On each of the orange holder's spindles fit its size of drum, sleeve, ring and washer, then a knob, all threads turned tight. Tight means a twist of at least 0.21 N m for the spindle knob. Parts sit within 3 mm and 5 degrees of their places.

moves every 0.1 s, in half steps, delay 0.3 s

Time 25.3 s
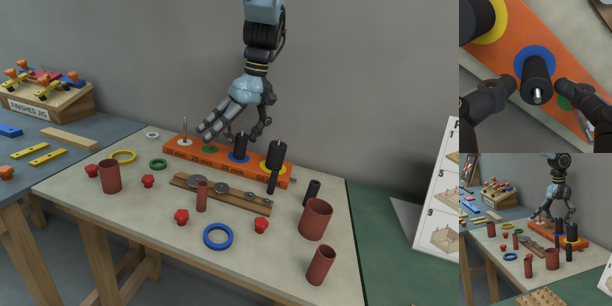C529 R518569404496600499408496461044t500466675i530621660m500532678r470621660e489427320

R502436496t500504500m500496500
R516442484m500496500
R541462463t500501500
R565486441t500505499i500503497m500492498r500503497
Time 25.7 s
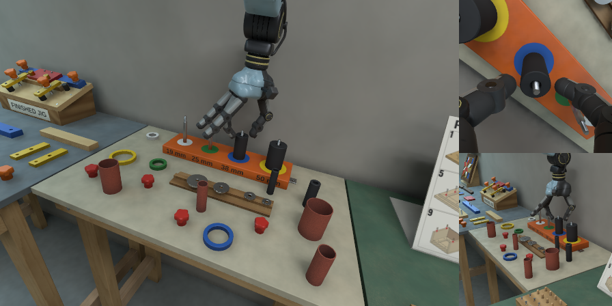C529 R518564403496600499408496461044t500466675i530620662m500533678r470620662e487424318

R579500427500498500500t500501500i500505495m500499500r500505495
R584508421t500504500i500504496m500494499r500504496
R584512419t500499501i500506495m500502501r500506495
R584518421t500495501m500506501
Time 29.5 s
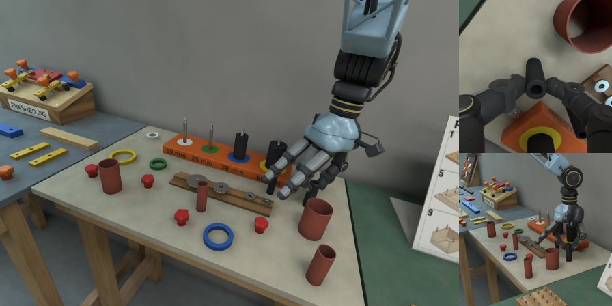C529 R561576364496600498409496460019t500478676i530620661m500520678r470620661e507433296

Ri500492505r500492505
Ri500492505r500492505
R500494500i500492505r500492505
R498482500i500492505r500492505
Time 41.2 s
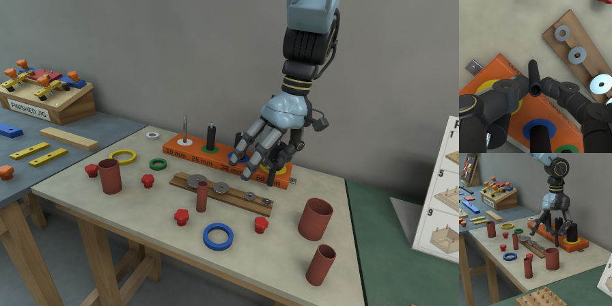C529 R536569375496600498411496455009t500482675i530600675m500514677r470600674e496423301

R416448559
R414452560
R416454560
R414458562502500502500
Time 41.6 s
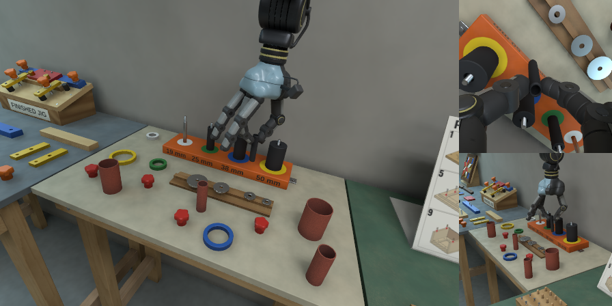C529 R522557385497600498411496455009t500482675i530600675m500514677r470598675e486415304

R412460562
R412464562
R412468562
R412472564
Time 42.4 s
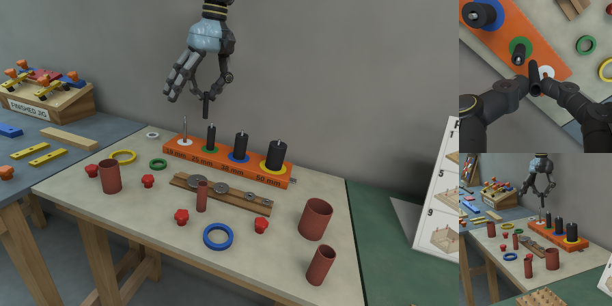C529 R487541410496600498411496455009t500482675i530600675m500514677r470598675e470409316

R484516512
hold
R500500500
R500500498
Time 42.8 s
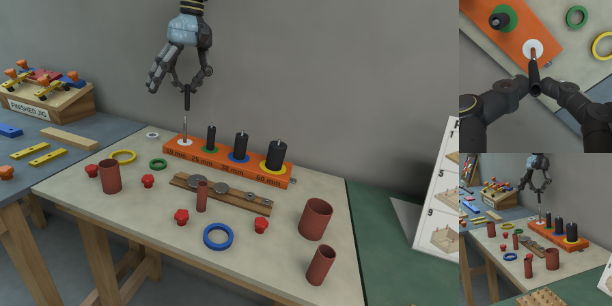C529 R473542419496600498410496456009t500482675i530600675m500514677r470598675e465410323

hold
R500504500500500502500
R502512498500500504500
R504518498500500504500
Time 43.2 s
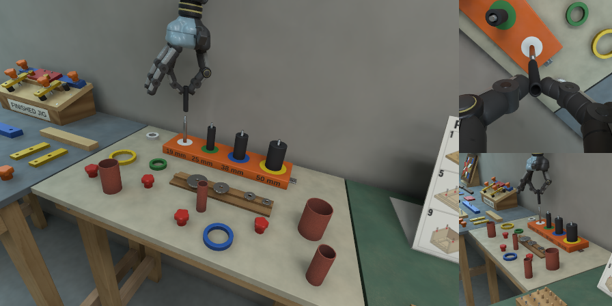C529 R473543419496600498410495456009t500482675i530600675m500514677r470598675e465411323

R504520500
R500522500
R500524500
R500526500
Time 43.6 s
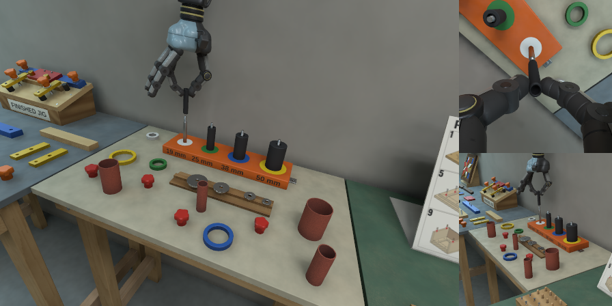C529 R473545419494600498410494456009t500482675i530600675m500514677r470598675e467412324

R500524500
R500518500
hold
R500502500
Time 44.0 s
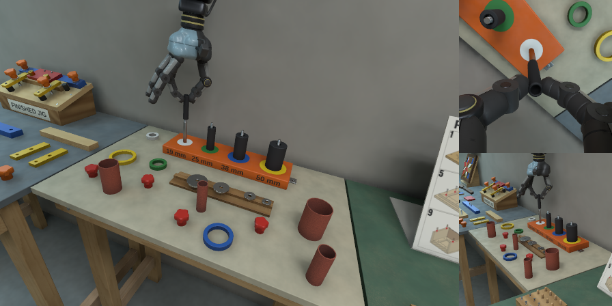C529 R473549419494600498410493456010t500482675i530600675m500515677r470598675e468414326

hold
hold
R502518500
R502536500
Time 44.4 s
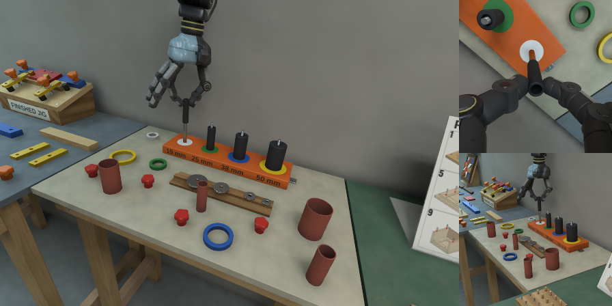C529 R473552419494600498410493456012t500481675i530600675m500516678r470598675e469415327

R502554500
R500558500
R500554498500500500500
R500548500
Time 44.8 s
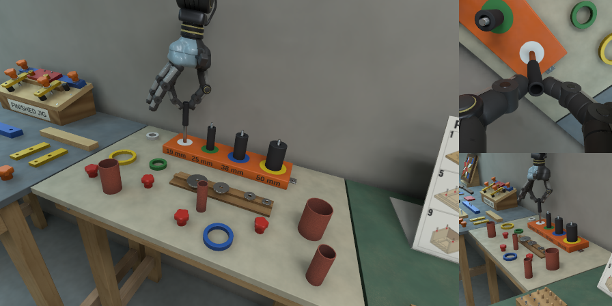C529 R473554419494600498410493456012t500481675i530600675m500517678r470598675e470417328

R502534500
R502522498t500509497m500486495r500499500
R502508498t500503499m500495498r500499500
Rt500499500m500499500r500501500
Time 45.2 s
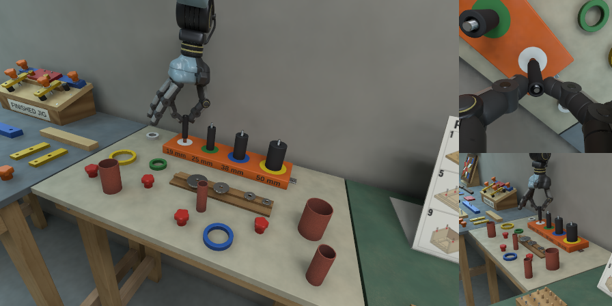C529 R473566419493600497410493456012t500481675i530600675m500517678r470598675e472422332

Rm500500499r500501500
Rt500499500m500500499
Rt500499500
Rt500497500m500502500
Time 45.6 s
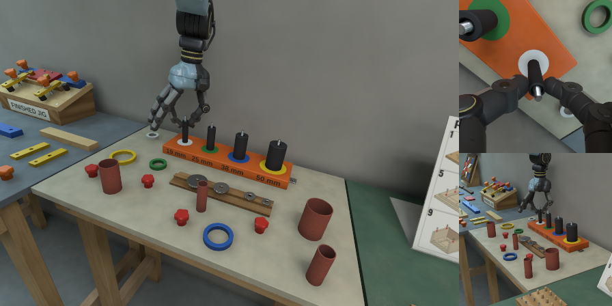C529 R473569419494600498410493456015t500481676i530600675m500519678r470599675e473423334

Rt500494500i500508495m500504500r500508495
Ri500514491m500505500r500514491
Rt500497500i500519487m500503500r500515490
Ri500515489m500501500r500516489
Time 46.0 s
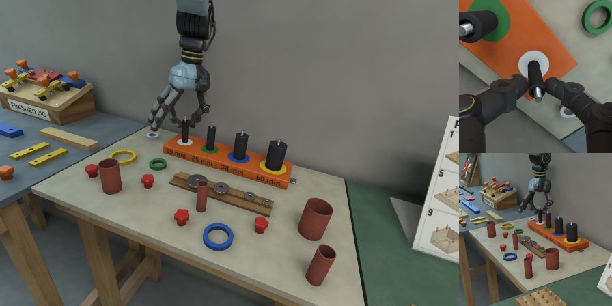C529 R473569419494600498410493456019t500479676i530600675m500521678r470599675e473423334

Ri500512491r500513490
Ri500507494r500510492
Ri500505496r500506495
hold
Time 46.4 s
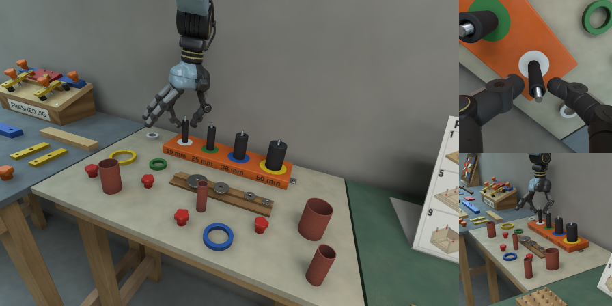C529 R474569419494600498410493456026t500475676i530618662m500524678r470617664e473423334

Ri500503497
R498488500t500496500i500502498m500503500
R498468500t500492500m500507500
R500448498t500489500i500503497m500510500
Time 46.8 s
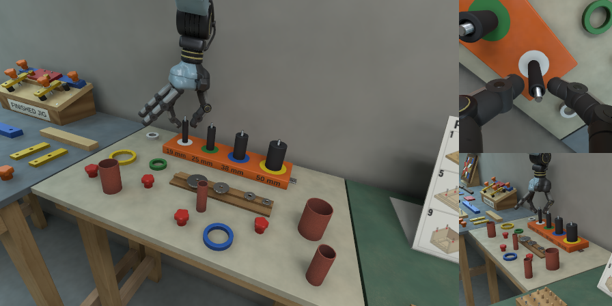C529 R473569419494600498410493456026t500475676i530623658m500524678r470625657e473423334

R505436495t500488500i500503497m500512500
R522446481t500488500m500512500
R548464455t500490500m500509500
R570486434500502500500
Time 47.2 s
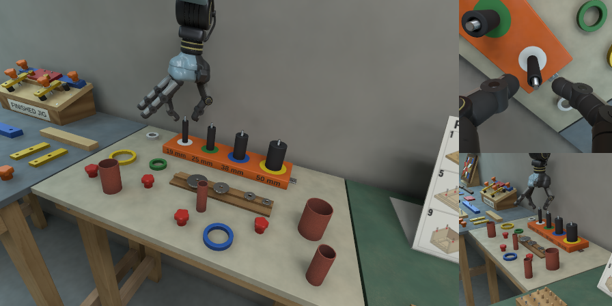C529 R473563419494600498410493456037t500469676i530623659m500530678r470625657e471420331

R584498421e535486442
R588504420
R591508416500502498500
R591510416
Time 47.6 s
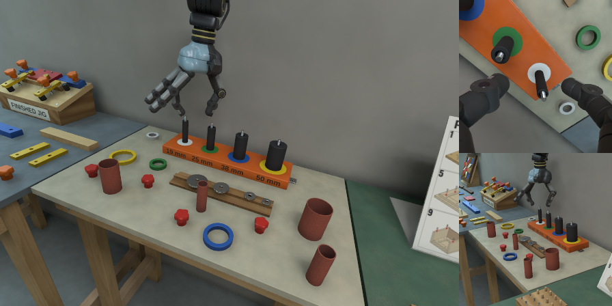C529 R484555410494600498410494457061t500457676i530622659m500541678r470625657e473415322

R589512416498502498500
R588514418
R588514418500502498500
R586514418500504498500
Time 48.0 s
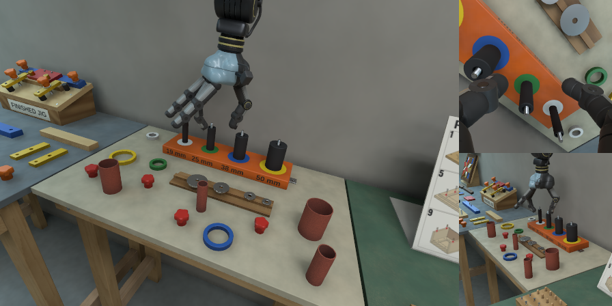C529 R502557393495600499410495457062t500456676i530622659m500542678r470625657e479412311

R588514418
R588516420
R588516418500502498500
R588516418
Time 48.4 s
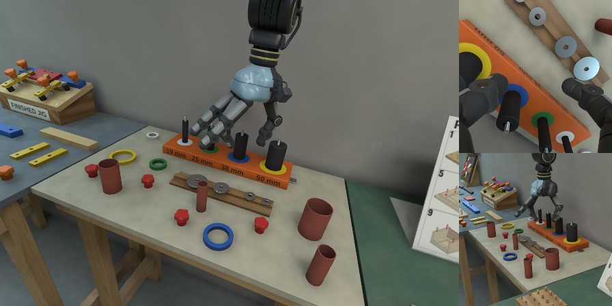C529 R520560377496600499409496459062t500456676i530622659m500542678r470625657e485412300

R586516418500502498500
R586516420
R584516423500502498500
R573512432
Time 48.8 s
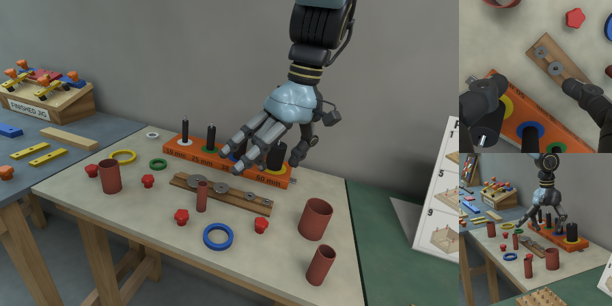C529 R536563362496600499409496460063t500456676i530622659m500542678r470625657e492415291

R555510448
R534506468
R514504486
hold
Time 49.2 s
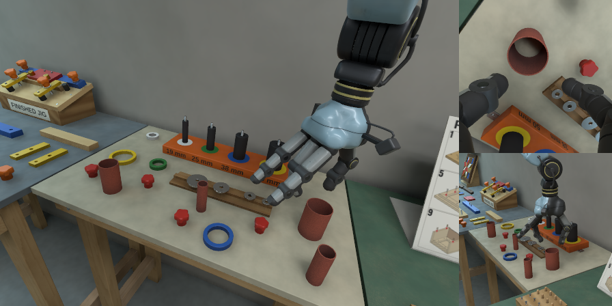C529 R554566346497600500408497461063t500456676i530622659m500542678r470625657e499419282

hold
hold
hold
R500518500500502498500
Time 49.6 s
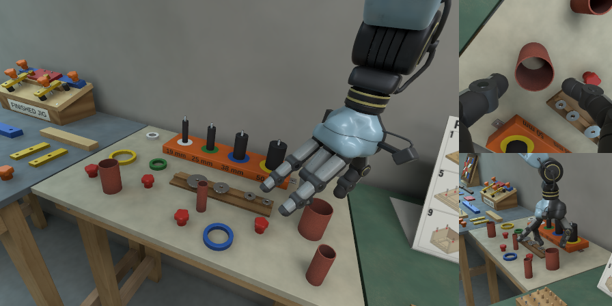C529 R557567343497600499408497461063t500456676i530622659m500542678r470625657e500420279

R500534500
R498524502
R500502502
R498506500
R500526498
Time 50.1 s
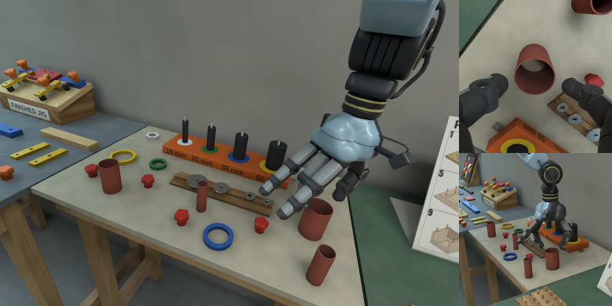C529 R557570343498600499408498462063t500456676i530622659m500542678r470625657e501421281

R500536500
R500526500
hold
R500504500
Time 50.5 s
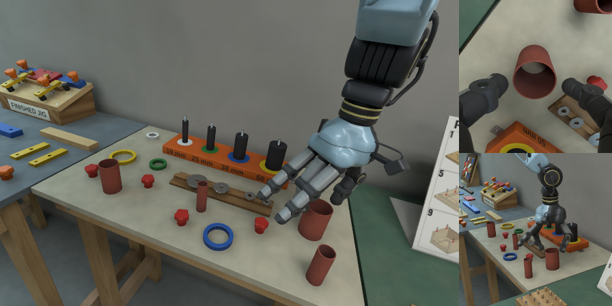C529 R557573343498600499408498461063t500456676i530622659m500542678r470625657e503423281

hold
Rt500503500i500502498m500497500
Rt500505500m500495500
hold
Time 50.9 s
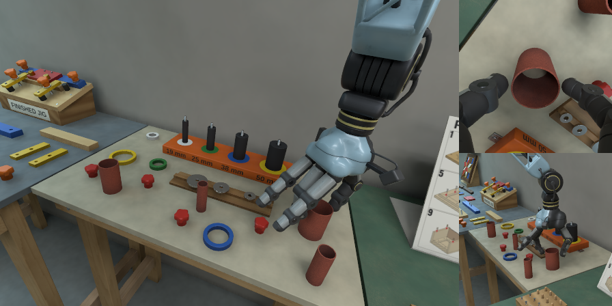C529 R557577343498600500408498462063t500456676i530622659m500542678r470625657e504424282

Rt500505500i500503497m500495500
Rt500505500m500495500
Rt500505500m500495500
Rt500501500m500499500
Rt500505499i500502498m500491498r500498501
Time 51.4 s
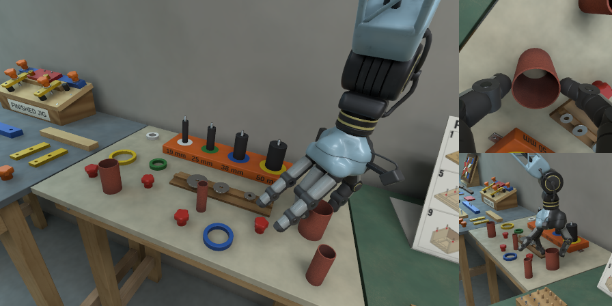C529 R557577343498600500408498462054t500460676i530621660m500537678r470625657e504425282

Rt500510497i500498501m500483495r500495505
Rt500514497i500495504m500478494r500493506
Rt500513497i500493505r500492506
Rt500514497i500495504r500492506
Ri500497502r500492506
Ri500499500r500492505
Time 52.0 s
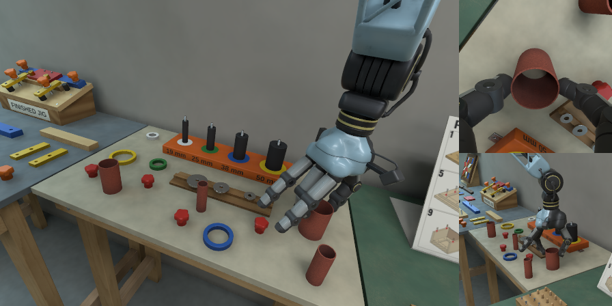C529 R557577343498600500408498462048t500463676i530615665m500534677r470621661e504425282

Rr500492505
R498498500i500501499r500492505
R498490500r500492505
R498478504r500492505
